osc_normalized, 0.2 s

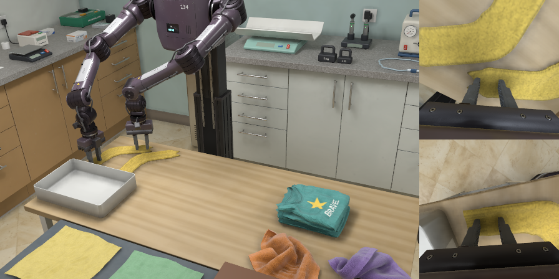R 565 -205 17, 0 0 -100, -100 9 0, 34. L 390 -86 20, 0 0 -100, 50 -87 0, 34. Base. Camera 1760 1062 985, -76 -45 -47, -48 88 -5

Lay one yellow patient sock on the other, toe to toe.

[-0.002, -0.002, -0.019, 0.000, 0.000, 0.000, 0.38, 0.004, -0.003, -0.008, 0.000, 0.000, 0.000, 0.38, 0.000, 0.000, 0.000]
